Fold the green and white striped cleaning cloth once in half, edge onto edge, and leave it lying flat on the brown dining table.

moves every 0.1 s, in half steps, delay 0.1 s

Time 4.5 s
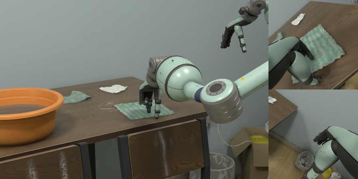C515 R600581697500600499447501584096t515488623i521606624m504606625r487607622e689566675 L514622623500600500538500408031t515485624i515422626m506456575r490460566e558584525

Lt500496500i500505500
L502508494t500496500i500505500
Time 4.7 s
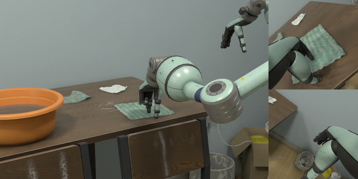C515 R600581697500600499447501584096t515488623i521606624m504606625r487607622e689566675 L514622623500600500538500408027t515482624i515423625m506456575r490460566e558584525

Lt500496500i500506500
Lt500496500
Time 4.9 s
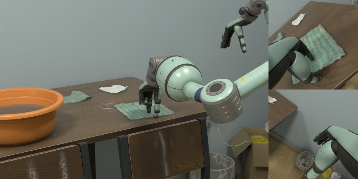C515 R600581697500600499447501584096t515488623i521606624m504606625r487607622e689566675 L514622623500600500538500408024t515479624i515424626m506456575r490460566e558584525

Lt499496500i500506500
Lt499496500i500507500
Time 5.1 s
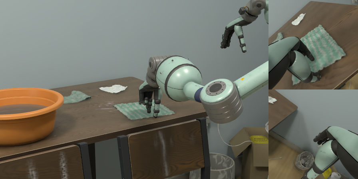C515 R600581697500600499447501584096t515488623i521606624m504606625r487607622e689566675 L514622623500600500538500408021t515477624i515425626m506456575r490460566e558584525

Lt500496500
Lt500496500i500508499
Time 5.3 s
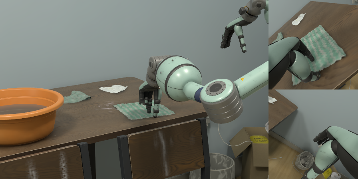C515 R600581697500600499447501584096t515488623i521606624m504606625r487607622e689566675 L514622623500600500538500408018t515474624i515427626m506456575r490460566e558584525

Lt500496500i500508499
Lt500496500i501508500
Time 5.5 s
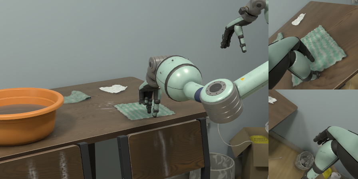C515 R600581697500600499447501584096t515488623i521606624m504606625r487607622e689566675 L514622623500600500538500408014t515472624i514429626m506456575r490460566e558584525

Lt500496500i501506500
Lt500496500i501507500
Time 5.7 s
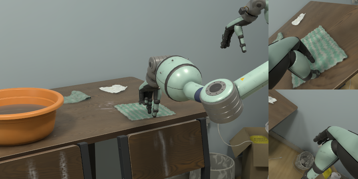C515 R600581697500600499447501584096t515488623i521606624m504606625r487607622e689566675 L514622623500600500538500408010t515470624i515432626m506456575r490460566e558584525

Lt500496500i501508499
Lt500496500i501508500
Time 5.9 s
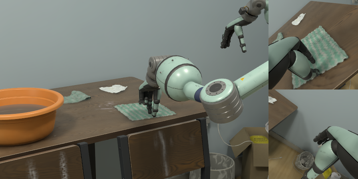C515 R600581697500600499447501584096t515488623i521606624m504606625r487607622e689566675 L514622623500600500538500408007t515467624i515434626m506456575r490460566e558584525

Lt500496500i501507500
Lt500496500i501507500
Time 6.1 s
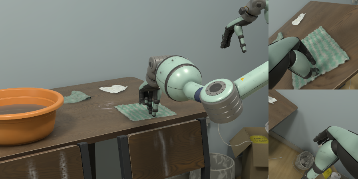C515 R600581697500600499447501584096t515488623i521606624m504606625r487607622e689566675 L514622623500600500538500408002t515465625i515439626m506456575r490460566e558584525

Lt500495500i501509499
Lt500495500i501509499
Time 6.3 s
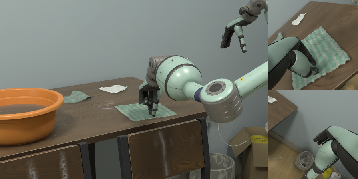C515 R600581697500600499447501584096t515488623i521606624m504606625r487607622e689566675 L514622623500600500538500408000t515462625i516441627m506456575r490460566e557583525

Lt500495500i501508498
Lt500494500i501507498
